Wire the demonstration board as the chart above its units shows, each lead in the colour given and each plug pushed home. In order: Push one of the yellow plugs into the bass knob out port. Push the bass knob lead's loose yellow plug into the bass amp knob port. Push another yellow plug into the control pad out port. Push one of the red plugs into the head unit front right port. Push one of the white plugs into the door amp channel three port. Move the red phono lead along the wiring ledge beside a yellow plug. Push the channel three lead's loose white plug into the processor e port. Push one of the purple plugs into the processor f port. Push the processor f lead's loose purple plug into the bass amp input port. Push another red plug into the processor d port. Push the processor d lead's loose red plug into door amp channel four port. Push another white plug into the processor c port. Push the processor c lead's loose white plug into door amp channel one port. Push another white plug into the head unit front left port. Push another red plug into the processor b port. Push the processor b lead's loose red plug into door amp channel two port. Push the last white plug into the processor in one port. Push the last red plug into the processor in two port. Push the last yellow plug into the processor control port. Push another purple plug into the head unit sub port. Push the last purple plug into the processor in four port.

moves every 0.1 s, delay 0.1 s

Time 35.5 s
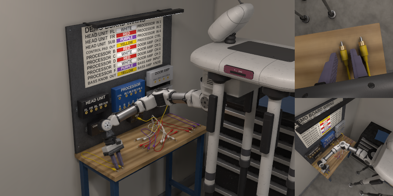C522 R466779694532591473436500423026e521704756

hold
hold
hold
hold
hold
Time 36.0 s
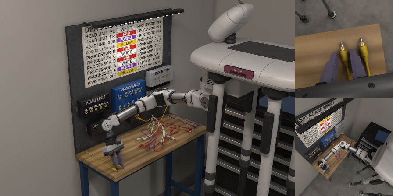C522 R466779694532591473436500423017e521704756

hold
hold
R500498500
R501490500
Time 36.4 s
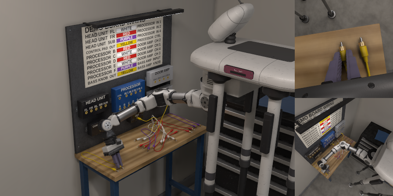C522 R466779694532591473436500423011e521704756

R501480500
R501466503500504499500e504481509
R503454506500509499500e510476515
R505445512500517500500e519474522
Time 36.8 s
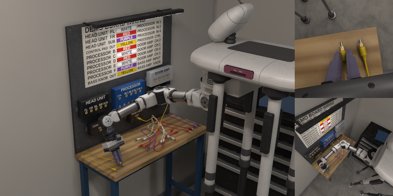C522 R466771694532591473434500425011e522700758

R507443516499524500500e529475527
R508445519499531499500e535475528
R508450520500536499500e540477527
R506459518500539499500e541479524
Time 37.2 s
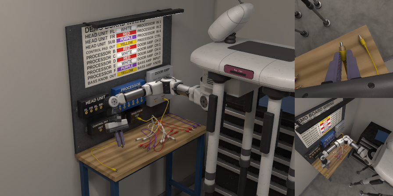C522 R469748701520591463413500450011e533689769

R503469516499540499500e539480520
R499479514499540499500e534484515
R496486513500540500500e530483511
R495492512500540500500e526483508
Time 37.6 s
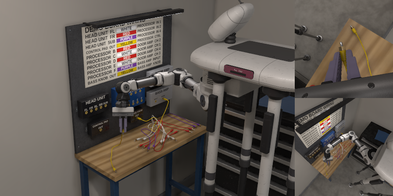C522 R470733708494591458401500513011e553678779

R494496511500540499500e520482505
R492497511500540499500e515480503
R491500511500540500500e510477500
R490502512500541500500
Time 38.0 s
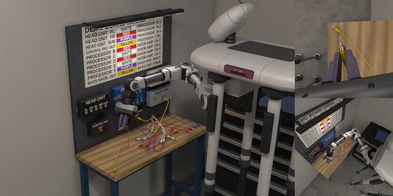C522 R467731713472591468424500565011e560670780

R490503513500541500500
R488505514500540500500
R486508516500540500500
R483512519500541500500
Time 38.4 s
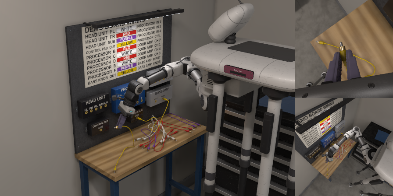C522 R463732718460590486466500594011e559664779

R480515522500541500500e474498491
R477521524500541500500e467504488
R475525525500540500500e466512488
R477528522500537500500e466517487
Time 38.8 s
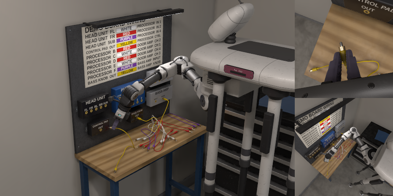C522 R453740728459590514531500595011e544665774

R480528518500532500500e469519487
R485522512500524500500e476516489
R490516508500516500500e484512492
R496508504500508500500
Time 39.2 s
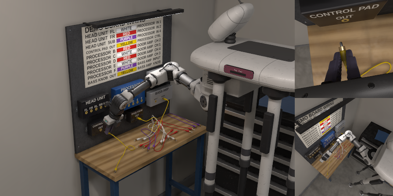C522 R446750735468590528565500576011e535671770

hold
hold
R499500503
R497500507
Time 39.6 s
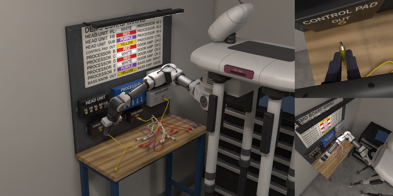C522 R445752736470590530570500571011e533672769

R495500512
R494499514
R493499514
R492500512
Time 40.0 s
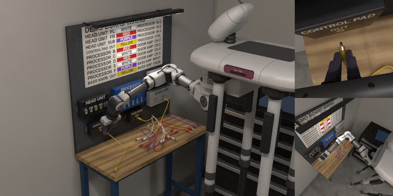C522 R443752740470590530570500571011e534673769

R492500510500500501500e497499498
R492500508
R492500507501500501500
R492499508
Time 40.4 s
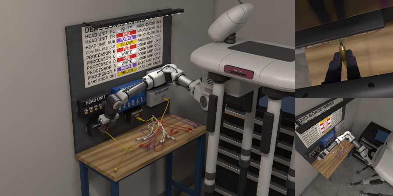C522 R440752744469590530570500571011e534673769

R491499509502500502500
R491499509
hold
hold
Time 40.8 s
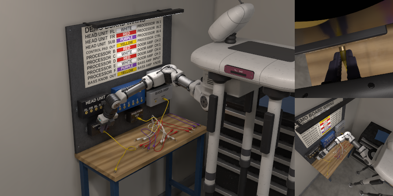C522 R439752745470590530570500571011e533674769

R496499504
R500499500502500503515
hold
R500499500
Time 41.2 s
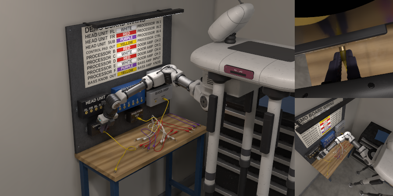C522 R439752745469590531570500571011e533674769

hold
R501499499500500500500
R503491497
R507481495e506486502
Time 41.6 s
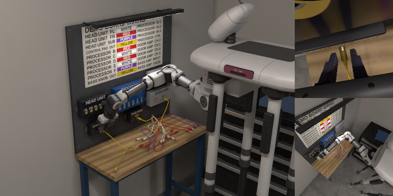C522 R439752745468589532570500571026e534674769

R519472497500502500500e515478506
R533467503500505500500e525475510
R546471512500508499500e538476515
R555480521500510499500e545480516
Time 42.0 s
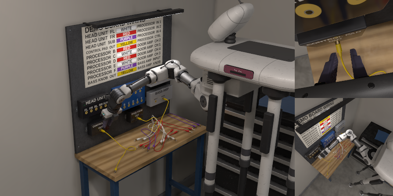C522 R447741745468589532572500569026e540666771

R560491527500513499500e550485516
R561499531499515499500e552490514
R561507533499517499500e552496512
R559512534500519499500e549499509
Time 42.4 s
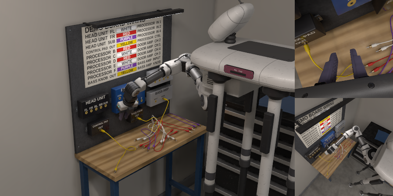C522 R474736756476590537585500553026e566659779

R558515534500520499500e547501506
R558515534500521499500e547502504
R558516535499522499500e546502501
R557518535499522500500e547506499
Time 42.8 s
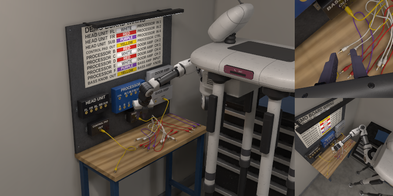C522 R495741769487590542595500530026e581659781

R556520534500521500500e545507497
R555521534500521499500e541506495
R553524534499521499500e538510494
R549527534499521500500e534514494
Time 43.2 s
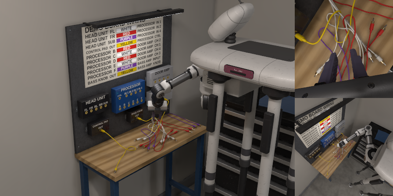C522 R522750785502590543600500495026e604663779

R542530532500519500500e526517496
R534531528500517500500e518518497
R523526520500512500500e509516499
R514519513500508500500
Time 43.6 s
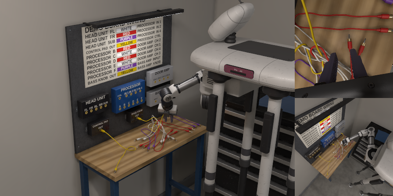C522 R537761796512591540596500472026e611669778

R506509507
hold
hold
hold
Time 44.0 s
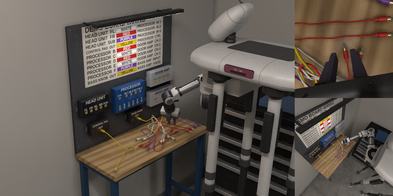C522 R541767800515591539594500465026e613672778

hold
R500504500500501500500
R501509500
R501515500500502500500
R500518500
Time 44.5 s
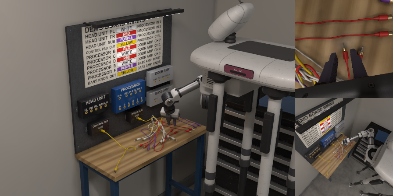C522 R541769800515591539593500464026e613673778

R500517499500501500500
R501514500500501500500e494506502
R500512500e494504502
R500511500e497506501
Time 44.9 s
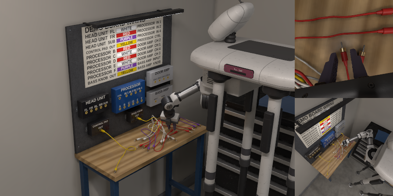C522 R541776800516591539592500462026e610678779

R500510499500500500500
R500507500
R500504500
hold
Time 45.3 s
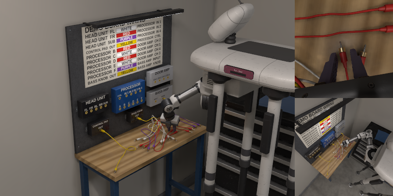C522 R541779800516591539592500462026e610680779

hold
R500504500500500500474
hold
hold
hold
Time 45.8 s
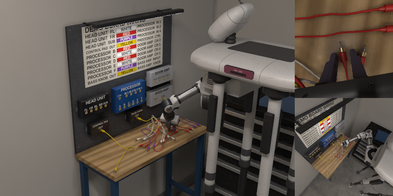C522 R541779800516590540592500462017e610680779

hold
hold
R500498501
R500487500
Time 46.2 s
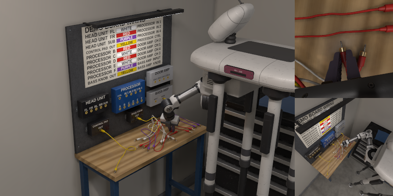C522 R541779800516590540592500462011e610680779

R498471497
R495457492e504472497
R489451485e497469498
R480451476499499500500e489471500
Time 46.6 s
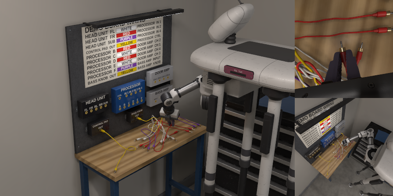C522 R539763796516590540592500462011e611671778

R470456469499496500500e478477503
R461464466500493499500e466483506
R455471465500491499500e458488507
R451476465500489500500e456494507
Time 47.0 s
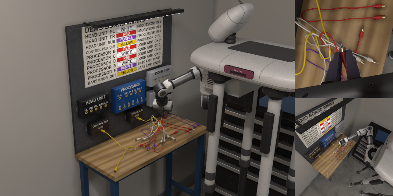C522 R526748785514591540595500468011e603664779

R450477466500487500500e452494504
R449477466500486500500e451492501
R448475468500484500500e453491498
R449474469500482501500e457490495
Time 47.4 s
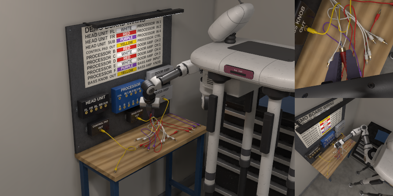C522 R505738770506590542599499487011e583660781

R449472470500480501500e460490493
R448471471500479501500e461490491
R447473471500478500500e461492490
R445476472501478501500e461494488
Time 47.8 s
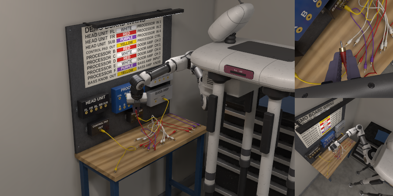C522 R480725756492590542598499520011e561655777

R443480472501477501500e460497486
R442485472500477501500e460500485
R443490469500479501500e459503483
R445494464500480501500e458506481
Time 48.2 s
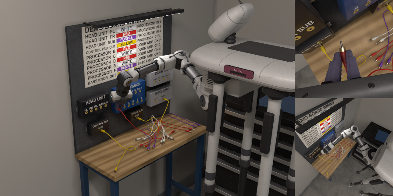C522 R459718746480590539588500547011e548654773

R451497461500482501500e460506479
R458499461500485501500e465505479
R469501466500488501500e472505482
R479501475500492501500e481504487
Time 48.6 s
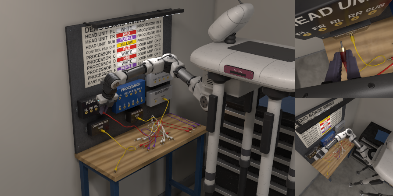C522 R439717730471590533574500567011e532656764

R489500486500496500500
R496500494
hold
hold
